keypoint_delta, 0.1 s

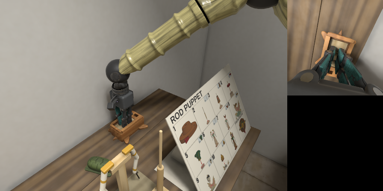R -102 525 583, 0 100 -1, -74 1 67, 11. Camera 587, -2 57 82, 100 4 0

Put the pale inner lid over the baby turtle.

R500505500492501508508501493
